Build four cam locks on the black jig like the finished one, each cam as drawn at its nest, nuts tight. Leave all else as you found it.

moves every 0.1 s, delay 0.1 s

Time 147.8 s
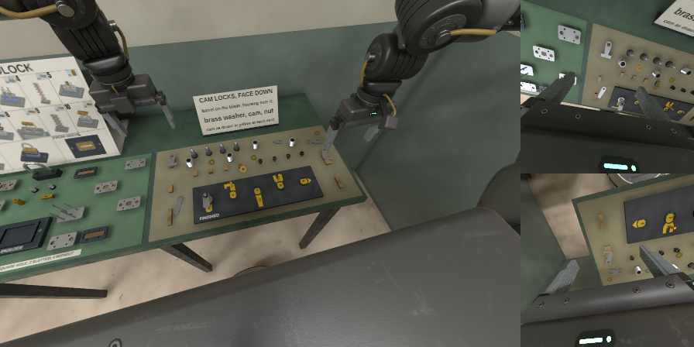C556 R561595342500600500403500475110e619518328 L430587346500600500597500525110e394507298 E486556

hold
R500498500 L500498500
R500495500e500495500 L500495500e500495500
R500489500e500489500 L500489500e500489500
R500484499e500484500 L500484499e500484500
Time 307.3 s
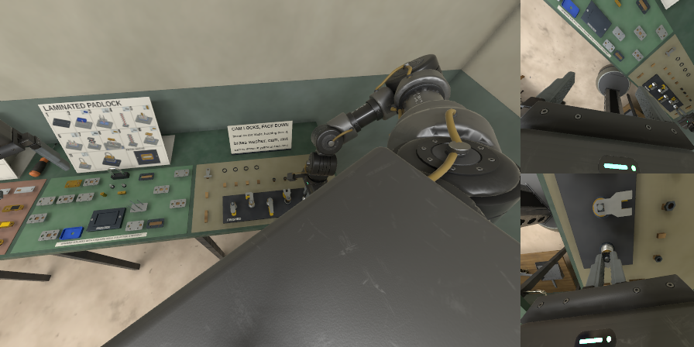C558 R550674338500600499488501599012e596568360 L383587304500600500581500558110e375502244 E464558

R500500500501560500500e501500500
R500500500500559500500
R500500501500560500500
R500500501500560500500
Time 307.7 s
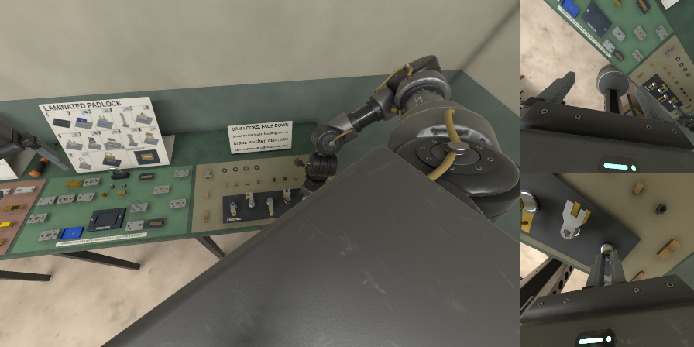C558 R550674338500600499569501573012e596568360 L383587304500600500581500558110e375502244 E464558

R500500501500561500500e499501499
R500501500501560499500
R500501500501560499500
R500500500500561500500
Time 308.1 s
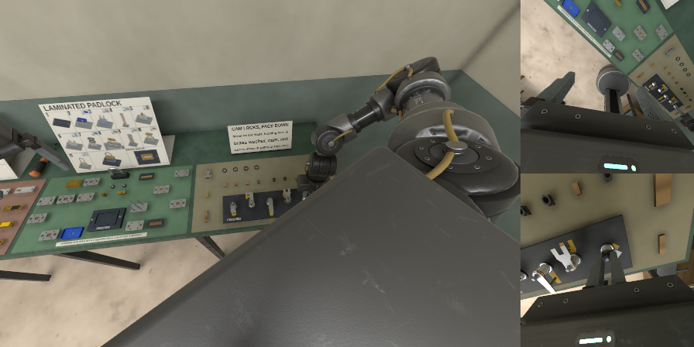C558 R550674338500600500598500482012e597569360 L383587304500600500581500558110e375502244 E464558

R500500501500560500500e501500500
R500500500500560500500
R500500500500560500500
R500500500500560500500e500500500
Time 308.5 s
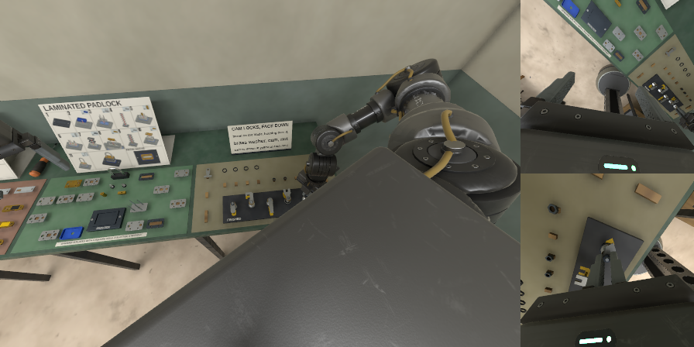C558 R550674338500600500558500418012e597569359 L383587304500600500581500558110e375502244 E464558

R500500500500560500500
R500500500500560500500
R500500500500561500500
R500500500500560500500e499500500
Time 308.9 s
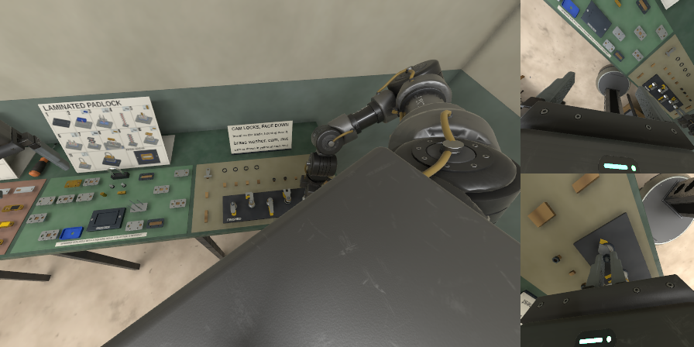C558 R550674337500600500463500407012e598570359 L383586304500600500581500558110e375502244 E464558

R500500500500557500500
R500500500500546500500
R500500500500532500500
R500500500500517500500
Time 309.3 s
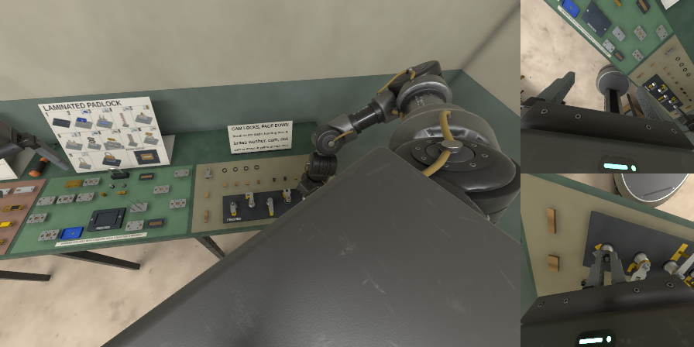C558 R550674338500600500413500451012e598570358 L383586304500600500581500558110e375502244 E464558

hold
hold
R500500500500500500510
R500500500500500500507
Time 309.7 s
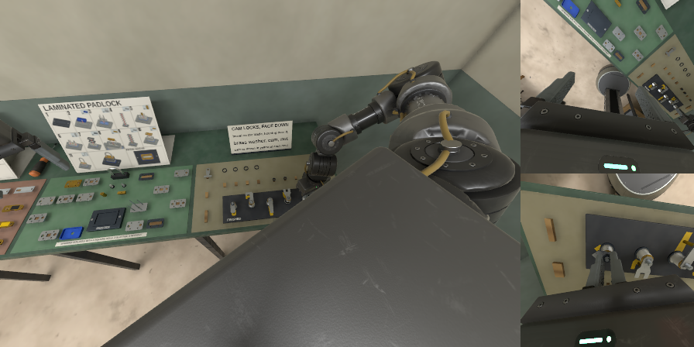C558 R550674338500600500411500455012e598570358 L383586304500600500581500558110e375502244 E464558

hold
hold
R500500500501497500500
R500500500501481500500
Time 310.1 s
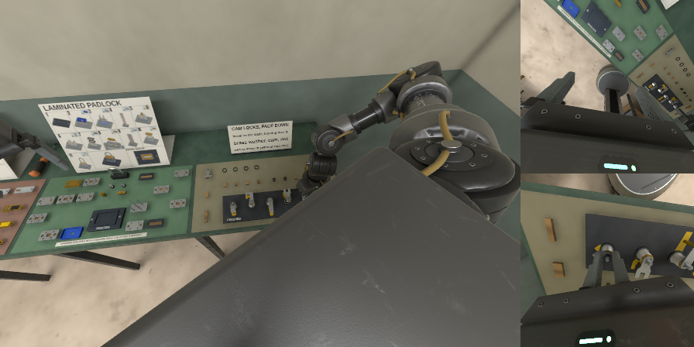C558 R550674338500600500411500454019e598570358 L383586304500600500581500558110e375502244 E464558

R500500500500464500500
R500500500500451499500e497498503
R500500500500444499500
R500499500500441500500
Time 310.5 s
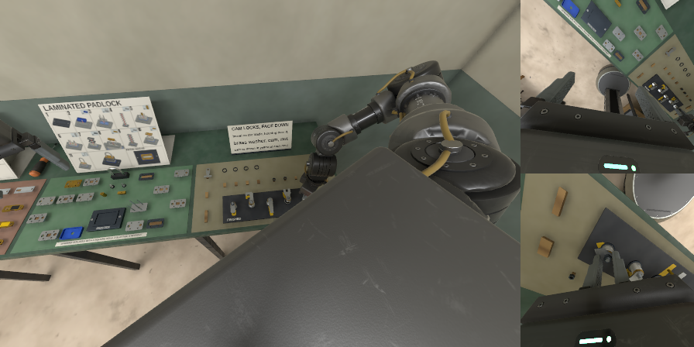C558 R550674338500600500448500414019e598570359 L383586304500600500581500558110e375502244 E464558

R500500499500440500500e500498501
R500500499500440500500
R500500500500440500500
R500500500500440500500e499497502
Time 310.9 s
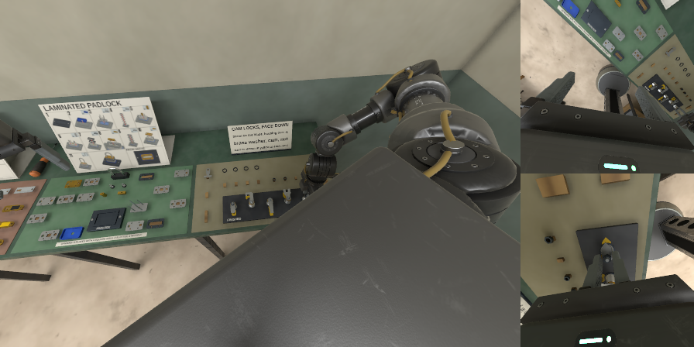C558 R550674338500600500544500410019e597570359 L383587304500600500581500558110e375502244 E464558

R500500500500440500500
R500499500500440500500
R500499500500440500500
R500500500500440500500
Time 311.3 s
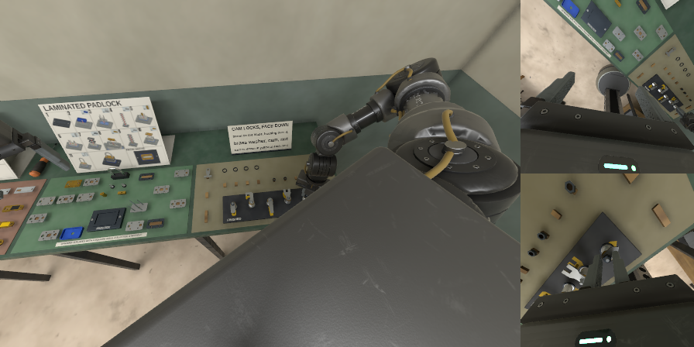C558 R550674338500600500594500466019e597569359 L383587304500600500581500558110e375502244 E464558

R500500500500440500500e498498502
R500500500500440500500
R500500500500440500500
R500500499500440500500e499497502
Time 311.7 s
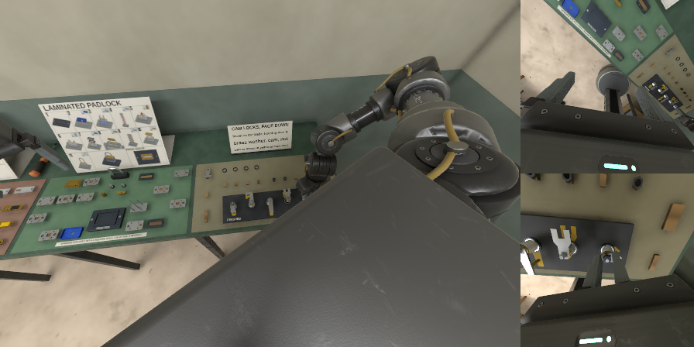C558 R550674338500600500580500560019e596569360 L383586304500600500581500558110e375502244 E464558

R500499500500441500500
R500499500500446500500
R500500500500455500481
R500500500500473500500
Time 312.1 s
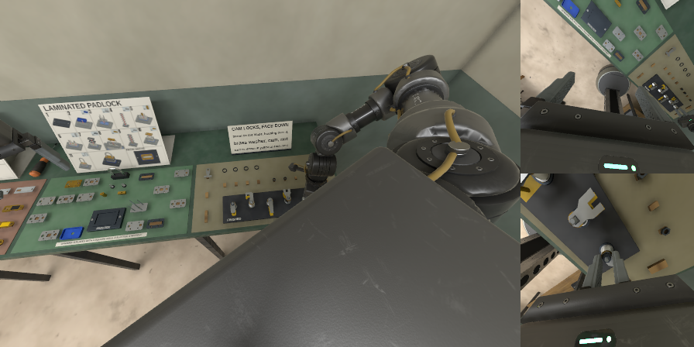C558 R550674338500600500521500598019e596568360 L383587304500600500581500558110e375502244 E464558

hold
hold
R500500500500503500500
R500500500500518500500
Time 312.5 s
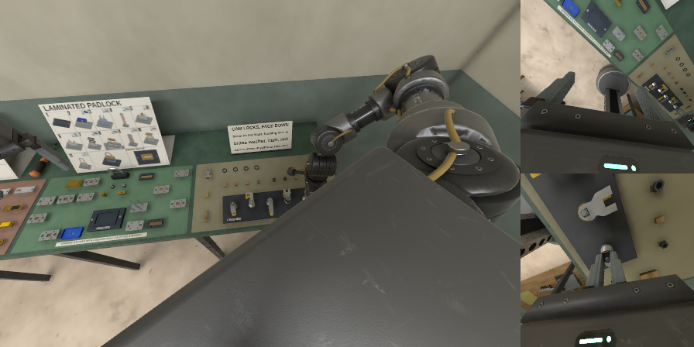C558 R550674338500600500506500600012e596568360 L383587304500600500581500558110e375502244 E464558

R500500500500536500500
R500500500500549500500e500500500
R500500500500556500500
R500500500500560500500
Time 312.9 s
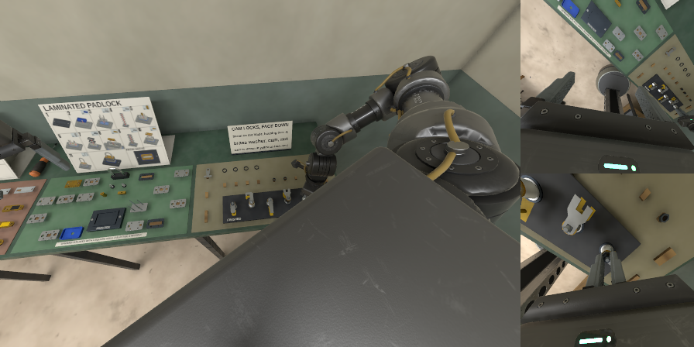C558 R550674338500600500567500574012e596568360 L383587304500600500581500558110e375502244 E464558

R500500500501560500500e502500500
R500500500501560500500
R500500500500560500500
R500500500500560500500
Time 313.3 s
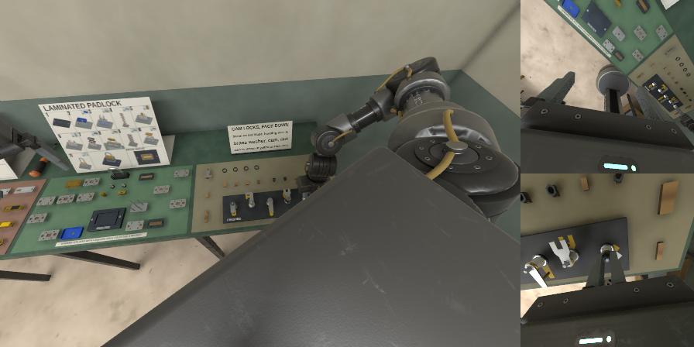C558 R550674338500600500600500496012e597569359 L383587304500600500581500558110e375502244 E464558

R500500500500560500500e500500500
R500500500500560500500
R500500500500560500500
R500501500501561500500
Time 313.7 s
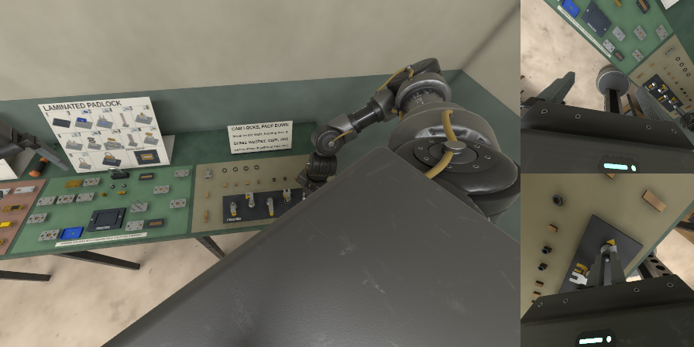C558 R550674338500600500569500427012e597569359 L383586304500600500581500558110e375502244 E464558

R500501500501560500500e498500501
R500501500500560500500
R500501501499560500500
R500501501500560500500
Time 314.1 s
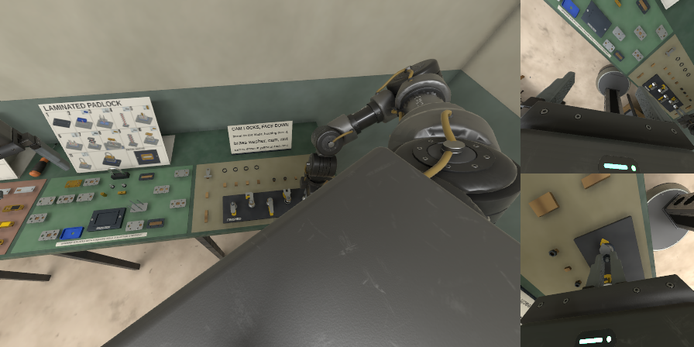C558 R550674338500600500487500401012e597570359 L383587304500600500581500558110e375502244 E464558

R500501500500559500500
R500501500500554500500
R500501500500545500500e500499501
R500501500500527500500
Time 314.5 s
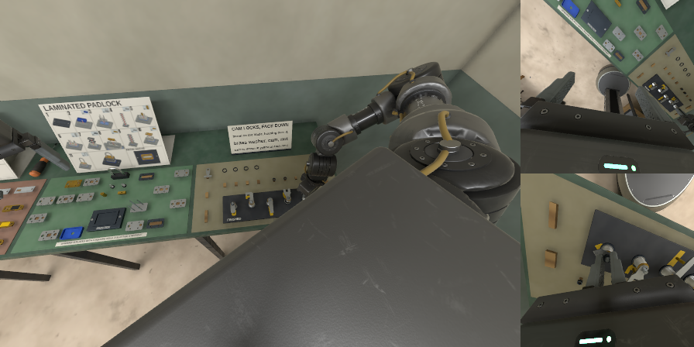C558 R550674338500600500419500442012e598571358 L383587304500600500581500558110e375502244 E464558

hold
hold
R500500500500500500500
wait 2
R500501500500499500510
R500501500500500500507
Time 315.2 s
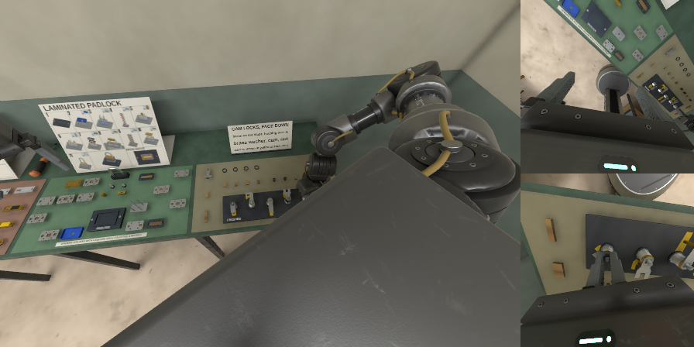C558 R550674338500600500411500455012e598570359 L383587304500600500581500558110e375502244 E464558

hold
hold
R500500500500496500500
R500499500500481500500
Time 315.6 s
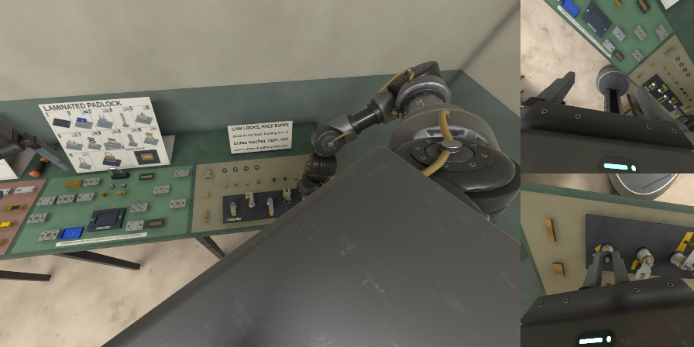C558 R550675338500600500410500456019e598570359 L383587304500600500581500558110e375502244 E464558

R500499500500464500500
R500500500500451500500
R500500500500444500500e498498502
R500500500500441500500
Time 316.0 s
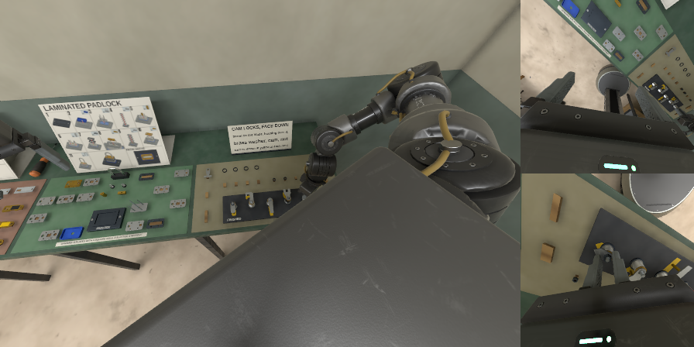C558 R550675338500600500449500414019e597570359 L383587304500600500581500558110e375502244 E464558

R500500500500440500500
R500500499500440500500
R500500499500440500500e498498502
R500500500500441500500
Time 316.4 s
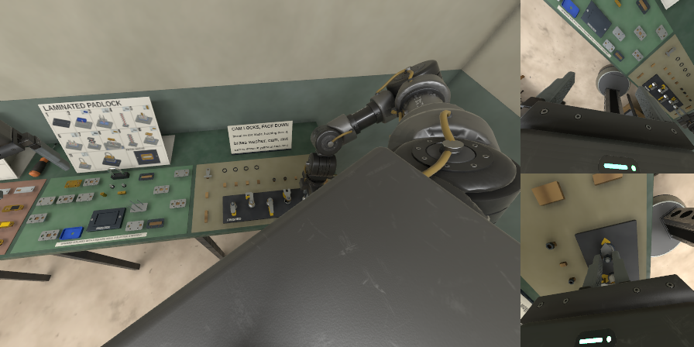C558 R550674338500600500523500403019e597570359 L383587304500600500581500558110e375502244 E464558

R500499500500440500500
R500499500500440500500
R500500500500440501500e499498500
R500500500500440501500
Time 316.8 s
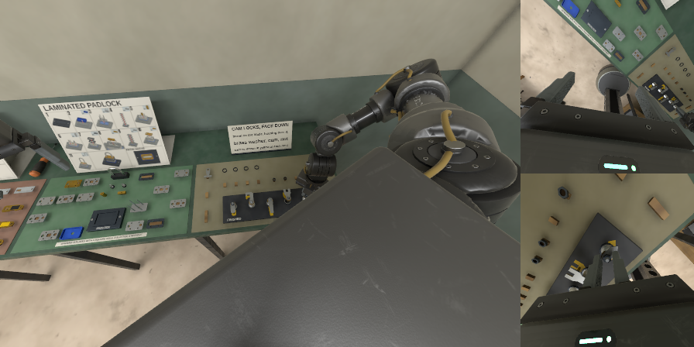C558 R550674338500600500590500455019e597570359 L383587304500600500581500558110e375502244 E464558

R500500500500440500500
R500500500500440500500
R500500500500440500500e498497502
R501499500500440500500
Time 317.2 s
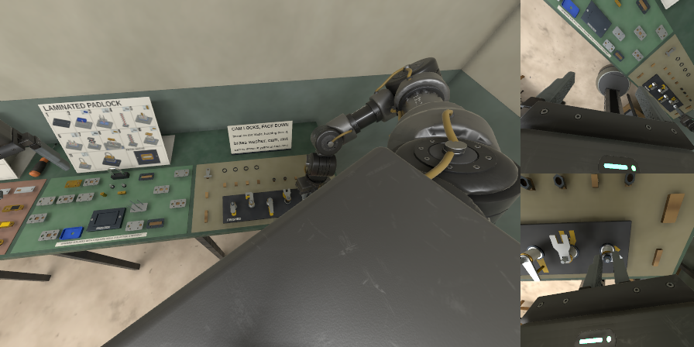C558 R549674338500600500591500541019e596569360 L383587304500600500581500558110e375502244 E464558

R500499500500440500500
R500500500500446500500
R500500500500456500481e499498502
R500500500500473500500
